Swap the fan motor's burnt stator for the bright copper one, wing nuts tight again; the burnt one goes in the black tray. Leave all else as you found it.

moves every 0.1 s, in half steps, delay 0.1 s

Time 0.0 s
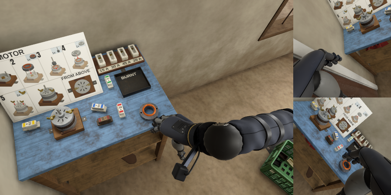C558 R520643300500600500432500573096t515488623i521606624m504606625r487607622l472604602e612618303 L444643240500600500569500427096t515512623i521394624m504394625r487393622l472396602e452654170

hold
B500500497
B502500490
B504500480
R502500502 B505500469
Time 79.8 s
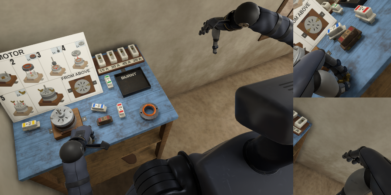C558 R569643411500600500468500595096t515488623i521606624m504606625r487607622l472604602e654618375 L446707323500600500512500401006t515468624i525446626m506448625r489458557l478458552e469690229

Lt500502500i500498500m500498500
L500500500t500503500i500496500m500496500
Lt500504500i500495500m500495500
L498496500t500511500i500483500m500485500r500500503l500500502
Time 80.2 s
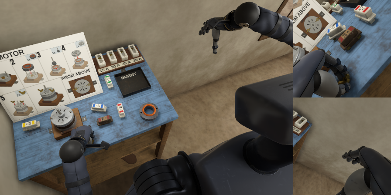C558 R569643411500600500468500595096t515488623i521606624m504606625r487607622l472604602e654618375 L446707323500600500512500401011t515471625i524444626m506445625r489458557l478458552e468690229

L498478500t500520499i500478499m500480500r500500504l501502505
L498456502t500521499i499476498m500478500r500501503l500501503
L494432506500498500500t500511500i499485500m500484500r501503504l501502504
L488414510500496500500t500502500i500494500r501502504
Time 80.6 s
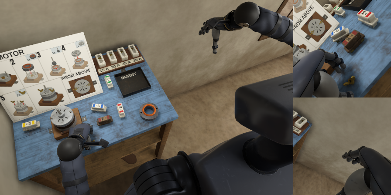C558 R569643411500600500468500595096t515488623i521606624m504606625r487607622l472604602e654618375 L445701323500600500512500401056t515491624i524418625m506421625r490458561l478460555e466688230

L476408518500492500500r500501504l501501503
L468410524500490500500i500501500
L462414528500488498500l500500501
L456418532500488500500r500500501l500500501
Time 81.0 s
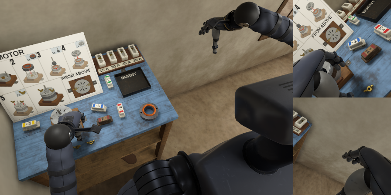C558 R569643411500600500468500595096t515488623i521606624m504606625r487607622l472604602e654618375 L440682327500600500519500402060t515491624i524416625m506416625r490460565l479461559e453681238

L444434540500484500500
L436452546500480500500
L432472550500478500500
L434486548500480500500
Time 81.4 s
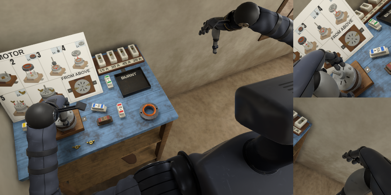C558 R569643411500600500468500595096t515488623i521606624m504606625r487607622l472604602e654618375 L427669336500600500531500405060t515491624i524416625m506416625r490460566l479461560e440667247

L448496538502484502500
L466498526502490502500
L484500514
hold
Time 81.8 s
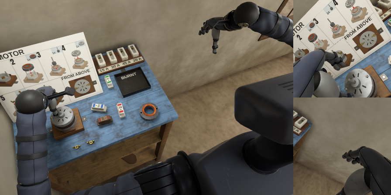C558 R569643411500600500468500595096t515488623i521606624m504606625r487607622l472604602e654618375 L417667343500600499541499409060t515491624i524416625m506416625r490460566l479461560e435658251

L500502500
hold
hold
Lt500506501i500492499m500497500r500500501
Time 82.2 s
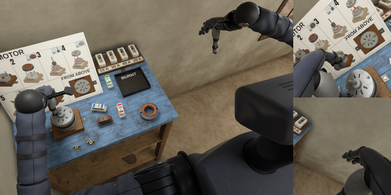C558 R569643411500600500468500595096t515488623i521606624m504606625r487607622l472604602e654618375 L417668343500600500540500409060t515491624i524416625m506416625r490460566l479461560e434657251

Lt499520499i499477495m499484498r500500512l500501505
Lt499533491i498465488m499470492r497477541l499493529
Lt501534485i497467485m498464486r495435545l495460544
Lt500525484i498478487m498471485r495418523l489422522
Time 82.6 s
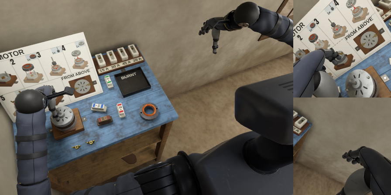C558 R569643411500600500468500595096t515488623i521606624m504606625r487607622l472604602e654618375 L417668343500600500540500409096t514518620i522386617m506392621r488450598l479460581e435657251

Lt500513489r501441499l489426494
Lt500505495l496460482
Lr502487493l502487489
L500502500t500496504i500504504m500504504r500499502l504501502
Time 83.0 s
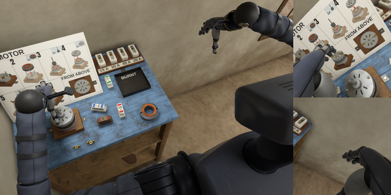C558 R569643411500600500468500595096t515488623i521606624m504606625r487607622l472604602e654618375 L417668343500600500540500409096t515536607i521371607m504370608r488377609l468380589e435657251

L500516500t500488509i500512510m500512510r500509508l503507507
L502532500500498500500t500488509i500512510r500512509l502510509
L502552500t500490507i500513509m500512509r500512508l501510509
L500564500t500494504i500513508m500512508r500510506l500509507
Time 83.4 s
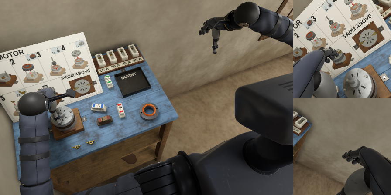C558 R569643411500600500468500595096t515488623i521606624m504606625r487607622l472604602e654618375 L417672344500600500541500409096t515525615i521382617m504381617r488383616l472387596e435660251

L500564500i500507504m500510506r500504503l500505504
L500556500t500497502i500506503r500504502l500503502
L500542500t500495503
L502530498t500497501m500501500
